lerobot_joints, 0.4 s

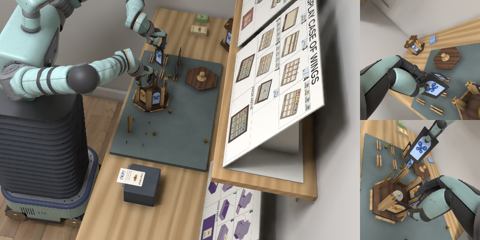R joints 127 50 -109 115 86 -41 76, 480 2 981, -1 2 -100, 77 64 0, 28, tips 13 19 105, 20 59 105, 5 60 105. L joints 118 55 -88 110 122 -126 169, 518 141 1050, 7 -1 -100, -68 -74 -4, 0, tips 13 -31 104, 20 -45 105, 5 -44 105. Torso joints 203. Base. Camera 636 -1214 2199, 0 65 -76, 99 10 9
{"right_j1.pos": 126.9, "right_j2.pos": 49.5, "right_j3.pos": -109.1, "right_j4.pos": 114.7, "right_j5.pos": 85.7, "right_j6.pos": -41.5, "right_j7.pos": 75.8, "right_grip.pos": 35, "right_thumb_x.pos": 12.8, "right_thumb_y.pos": 18.7, "right_thumb_z.pos": 104.7, "right_index_x.pos": 20.4, "right_index_y.pos": 59.3, "right_index_z.pos": 105.0, "right_middle_x.pos": 5.4, "right_middle_y.pos": 59.6, "right_middle_z.pos": 105.1, "left_j1.pos": 117.6, "left_j2.pos": 54.6, "left_j3.pos": -87.8, "left_j4.pos": 109.9, "left_j5.pos": 122.4, "left_j6.pos": -126.3, "left_j7.pos": 169.3, "left_grip.pos": 1, "left_thumb_x.pos": 13.1, "left_thumb_y.pos": -31.4, "left_thumb_z.pos": 104.1, "left_index_x.pos": 20.0, "left_index_y.pos": -44.5, "left_index_z.pos": 105.2, "left_middle_x.pos": 5.4, "left_middle_y.pos": -44.4, "left_middle_z.pos": 104.9, "t1.pos": 202.9, "forward.pos": 0.0, "left.pos": 0.0, "turn_left.pos": 0.0}

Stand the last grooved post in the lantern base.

{"right_j1.pos": 138.2, "right_j2.pos": 53.4, "right_j3.pos": -121.6, "right_j4.pos": 130.0, "right_j5.pos": 88.4, "right_j6.pos": -69.6, "right_j7.pos": 137.0, "right_grip.pos": 36, "right_thumb_x.pos": 13.0, "right_thumb_y.pos": 18.1, "right_thumb_z.pos": 104.7, "right_index_x.pos": 20.4, "right_index_y.pos": 59.4, "right_index_z.pos": 105.0, "right_middle_x.pos": 5.3, "right_middle_y.pos": 60.3, "right_middle_z.pos": 105.8, "left_j1.pos": 134.2, "left_j2.pos": 41.3, "left_j3.pos": -110.0, "left_j4.pos": 98.8, "left_j5.pos": 128.3, "left_j6.pos": -109.6, "left_j7.pos": 171.4, "left_grip.pos": 0, "left_thumb_x.pos": 12.1, "left_thumb_y.pos": -33.4, "left_thumb_z.pos": 104.1, "left_index_x.pos": 19.5, "left_index_y.pos": -43.9, "left_index_z.pos": 104.5, "left_middle_x.pos": 5.2, "left_middle_y.pos": -43.6, "left_middle_z.pos": 104.7, "t1.pos": 203.2, "forward.pos": 0.0, "left.pos": 0.1, "turn_left.pos": 0.0}
